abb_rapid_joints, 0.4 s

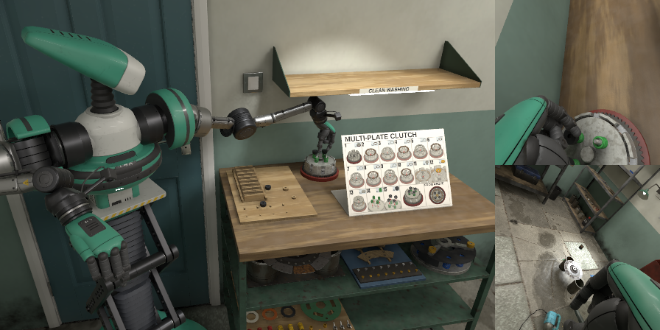R joints 112 71 -98 124 69 -63 48, 485 -202 278, 13 2 -99, 97 21 13, 5, tips 15 32 125, 16 61 126, 7 43 74, -10 40 66, -21 39 59. L joints -1 68 58 40 25 -78 21, 154 872 123, -1 -21 -98, -1 -98 21, 25, tips 15 -19 124, 16 -73 125, 6 -43 74, -10 -40 66, -21 -39 59. Torso joints 314. Base. Camera 1076 -389 801, -67 59 -44, 66 75 0
T_ROB_R: MoveAbsJ [112.4,71.0,-97.5,124.5,69.1,-62.7,47.6], vmax, fine, tool0;
T_ROB_R: g_MoveTo 4.7;
T_ROB_R: Set_thumb [14.9,32.4,124.6];
T_ROB_R: Set_index [15.7,61.2,125.7];
T_ROB_R: Set_middle [6.5,43.1,73.6];
T_ROB_R: Set_ring [-10.1,40.1,66.1];
T_ROB_R: Set_little [-21.3,39.1,59.3];
T_ROB_L: MoveAbsJ [-1.0,67.7,58.0,40.3,25.2,-77.9,20.8], vmax, fine, tool0;
T_ROB_L: g_MoveTo 24.8;
T_ROB_L: Set_thumb [14.8,-18.5,124.3];
T_ROB_L: Set_index [15.6,-73.3,125.0];
T_ROB_L: Set_middle [6.2,-43.4,74.2];
T_ROB_L: Set_ring [-9.8,-40.4,66.0];
T_ROB_L: Set_little [-21.5,-39.5,59.1];
Set_torso [314.2];
Set_base [0.0,0.0,0.0];

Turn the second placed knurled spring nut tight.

T_ROB_R: g_MoveTo 5.1;
T_ROB_R: Set_thumb [14.8,32.5,124.6];
T_ROB_R: Set_index [16.3,61.3,125.8];
T_ROB_R: Set_middle [6.5,43.1,73.7];
T_ROB_R: Set_ring [-10.1,40.1,65.9];
T_ROB_R: Set_little [-21.0,39.1,59.4];
T_ROB_L: MoveAbsJ [-6.7,65.6,68.1,42.7,23.1,-79.2,16.9], vmax, fine, tool0;
T_ROB_L: g_MoveTo 25.4;
T_ROB_L: Set_thumb [14.8,-18.6,124.3];
T_ROB_L: Set_index [14.9,-75.1,125.5];
T_ROB_L: Set_middle [6.6,-43.3,74.0];
T_ROB_L: Set_ring [-9.9,-40.4,65.5];
T_ROB_L: Set_little [-20.8,-39.5,58.3];
Set_base [0.0,0.2,0.0];
